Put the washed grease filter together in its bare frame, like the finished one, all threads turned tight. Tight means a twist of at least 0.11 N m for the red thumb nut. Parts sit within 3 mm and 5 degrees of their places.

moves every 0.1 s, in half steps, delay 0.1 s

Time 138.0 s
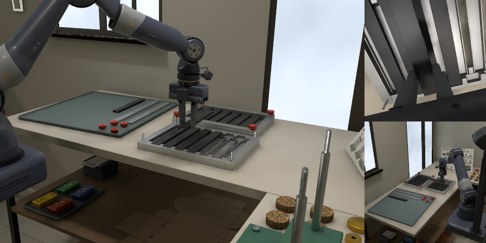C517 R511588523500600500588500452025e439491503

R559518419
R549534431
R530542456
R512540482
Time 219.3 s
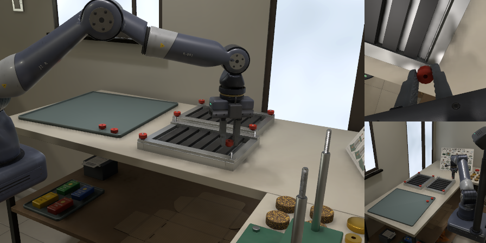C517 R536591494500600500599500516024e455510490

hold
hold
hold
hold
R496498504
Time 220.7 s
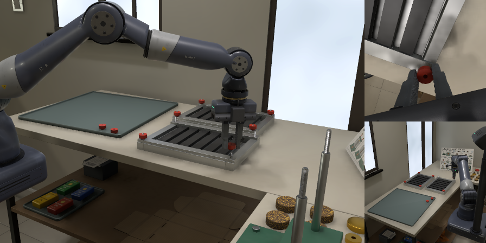C517 R536591492500600500599500516024e455510489

R498508494500516500500
R498510498500528498500
R498510500500532498500
R498514500500530500500
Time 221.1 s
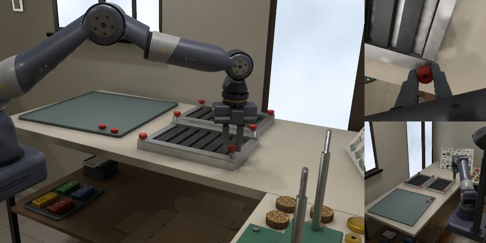C517 R536592491501600500600499502023e455510489

R498500500500496500500
hold
hold
hold
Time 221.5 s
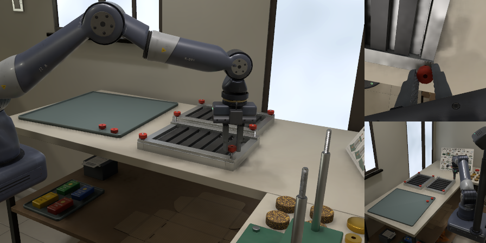C517 R536592491501600500600499501023e455510489

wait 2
R498498500
R498496498
R500492496
R500496498500512500500
R498504500500524500500
R498510500500530500500
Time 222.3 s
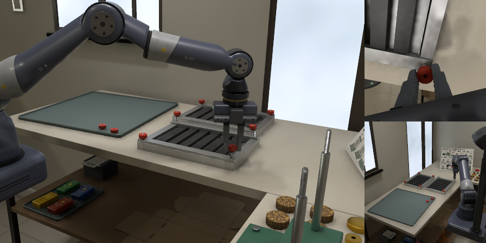C517 R537592491500600500600500492023e455510488

R498510500500530500500
R498514500500532500500
R498514500500532500500
R498510500500530498500
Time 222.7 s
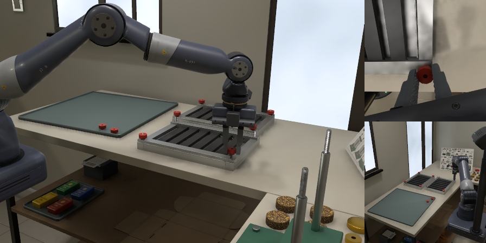C517 R537595491500600500596500472023e456511488

R498506500500522498500
hold
hold
R500498500500544500500
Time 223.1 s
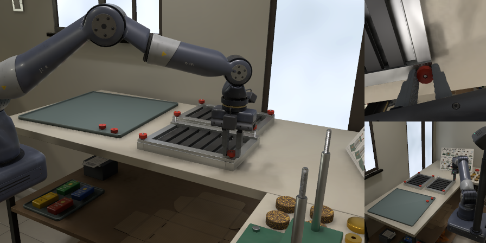C517 R536596491501600500592499460023e456511488

R500498500498588500500
R498498500498604500500
R498498500498606500500
R498498500498606500500
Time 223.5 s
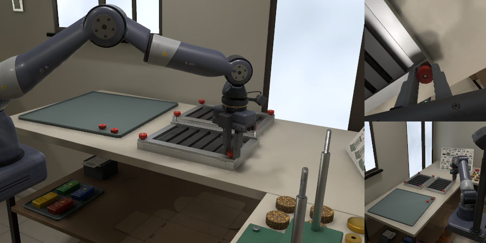C517 R537596491500600500553500415023e456512488

R498498500498608500500
R498498500498608500500
R498498500498608500500
R498498500498606500500
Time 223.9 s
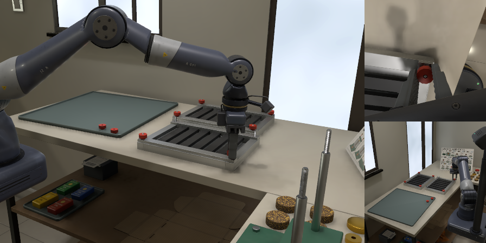C517 R537596491499600500476500403023e456512488

R498498500498608500500
R498498502498606500500
R498498502498606500500
R498498502498606500500
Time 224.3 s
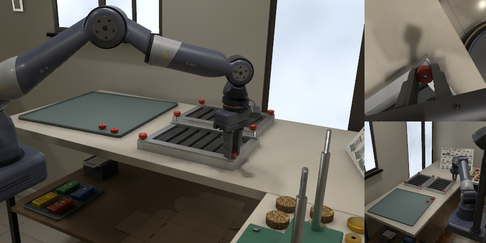C517 R536596490499600500414499449023e456512488

R498498502498606500500
R498498502498608500500
R498498502498606500500
R500498502500606500500
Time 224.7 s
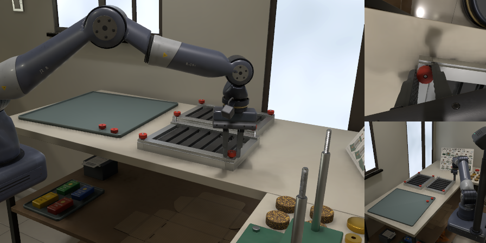C517 R536596490499600500403499526023e456512488

R500498502500608500500
R500498502498606500500
R500498502498600500500
R500498502500562498500
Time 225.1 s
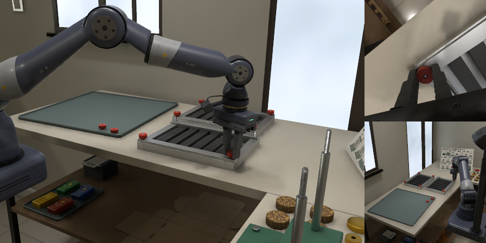C517 R536596491499600501450499587023e456512488

R500498502500524498500
hold
hold
R498498500500500500500
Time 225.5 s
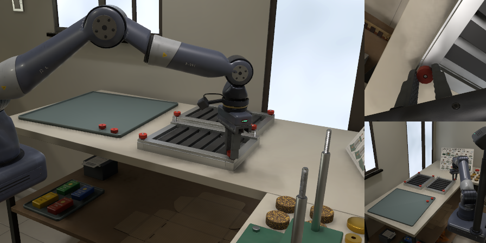C517 R536596491499600501468499595023e456512488

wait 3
R498498500500500500510
R498498500500500500509
hold
hold
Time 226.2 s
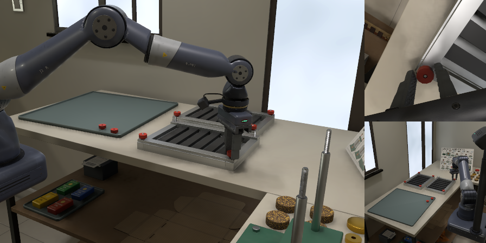C517 R536596491499600501468499595032e456512488

R498498500500496500500
R500498500500462500500
R500498502500418500500
R498498502502394500500
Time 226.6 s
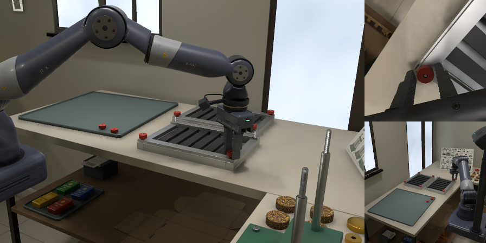C517 R537596491499600500433499575032e456512488

R498498500502390498500
R498498498502390498500
R498498500500388500500
R498498500500388500500
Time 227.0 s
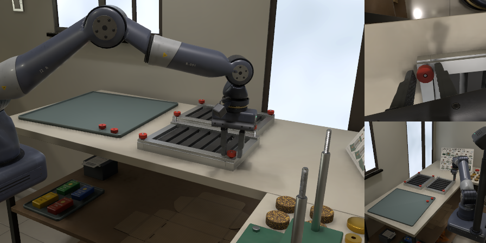C517 R536596491499600500401499512032e456512488

R498500500500388500500
R498498500500388500500
R498498500500388500500
R498498500500388500500
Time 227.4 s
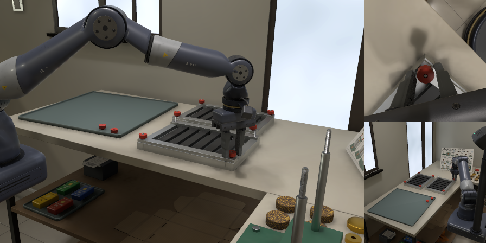C517 R537596491500600499431499427032e456512488

R498498500502390502500
R498498500502388502500
R498498500500388500500
R498498500500386498500
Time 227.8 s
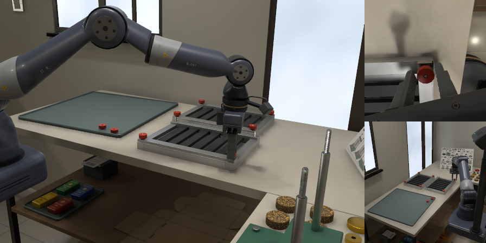C517 R537596491500600499508499400032e456512489

R498498500500386500500
R498498498500390500500
R498498500502388500500
R498498500502388500500
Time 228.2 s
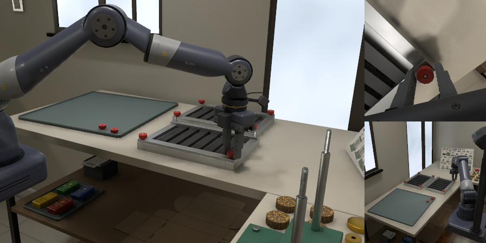C517 R537596491500600500572499431032e456511488

R500498500500388500500
R498498500500388500500
R498498502500394500487
R498498500500464500500
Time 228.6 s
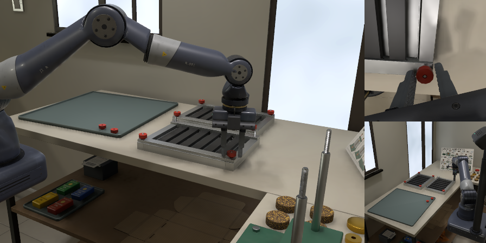C517 R537596491501600500600499505031e456511488

R498498500500552500500
R500500500500600498500
R500500500498610500500
R498498500498610500491
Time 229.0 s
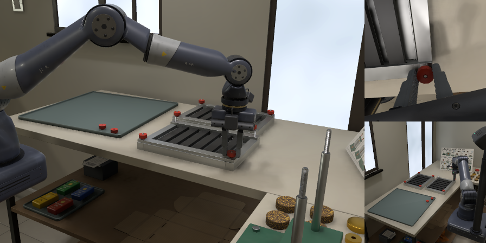C517 R537596491500600500587500451025e456512488

R498498500498614498500
R498498500500614498500
R498498500500612500500
R498498500500612500500
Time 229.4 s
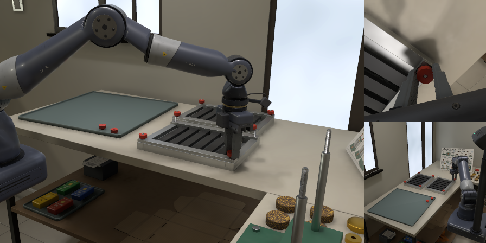C517 R537596491500600499512499401025e456512489

R498498500500612500500
R498498500498612500500
R498498500498612500500
R498498502498610500500
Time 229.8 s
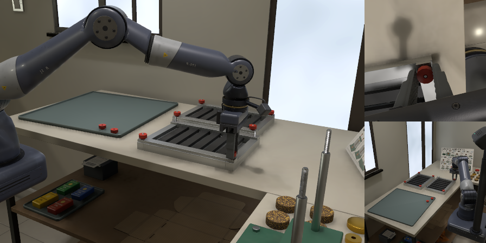C517 R537596490499600500434499424025e456512488

R498498502498612500500
R498498502498612500500
R498498502500612500500
R498498502500612498500
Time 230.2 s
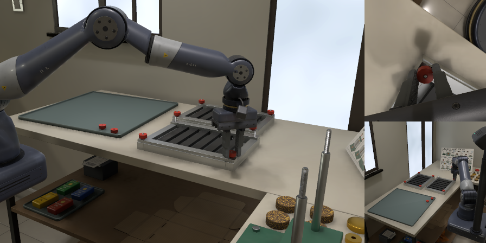C517 R536596490499600500401499487025e457512488

R498498502500612498500
R500498502500612500500
R500498502500610500500
R500498502500588498500
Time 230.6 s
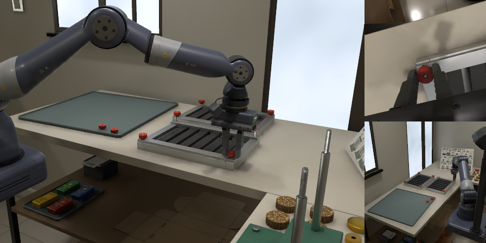C517 R536596490499600501429499570025e456512488

R500498502500558498500
R500498502500542500500
R500498502500538500500
R500498502498536498500
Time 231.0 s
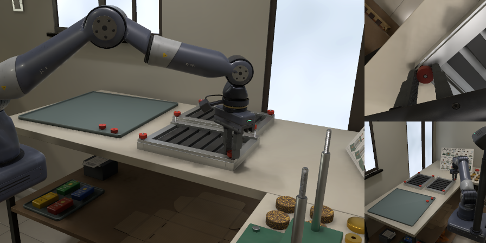C517 R536596491499600501452499588025e456512488

R500498502500536498500
R500498502500524500500
hold
hold
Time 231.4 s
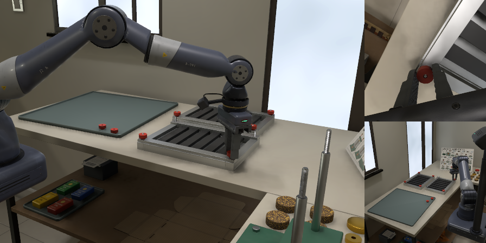C517 R536596491499600501468499595025e456512488

R498498500500500500500
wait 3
R498498500500492500510
R500498502500454498507
R500498502502412498500
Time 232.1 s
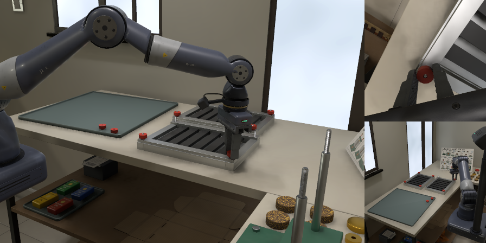C517 R536596491499600501463499593034e456512488

R498498500502392500500
R498498498500388500500
R498498500500386500500
R498498500500388500500
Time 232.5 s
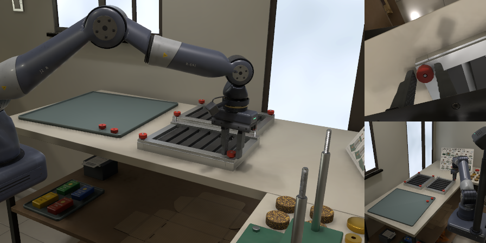C517 R537596491499600500404499528032e456512488

R498500500500390500500
R498498500500388500500
R498498500502388500500
R498498500502388500500
